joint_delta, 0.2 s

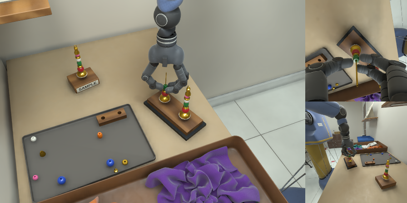R joints 109 58 -123 114 -64 7 -21, 670 -356 101, 0 15 -99, -97 26 4, 9, tips 0 -18 158, 15 17 160, -15 11 159. Torso joints 704. Base. Camera 807 324 820, -9 -66 -75, -99 13 1

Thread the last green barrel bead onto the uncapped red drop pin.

R500500500500500500500507t500496500i500503500m500504500 B500500500
